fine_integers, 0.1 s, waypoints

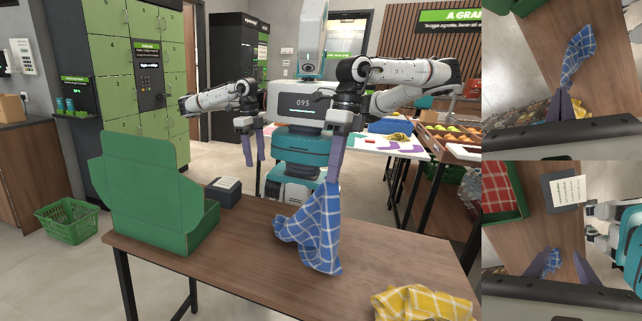R 360 -106 215, 0 17 -98, -96 29 5, 60. L 548 173 284, 18 -2 -98, -95 23 -18, 2. Base. Camera 1186 205 558, -85 -38 -36, -42 91 2
36018,-10614,21518,-18008,24391,2164,5999,54842,17264,28436,-18546,23598,-1960,201,0,0,0

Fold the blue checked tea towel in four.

35967,-10397,21518,-18078,24283,2201,5999,55378,17747,27738,-18540,23601,-1962,364,12,-5,-4
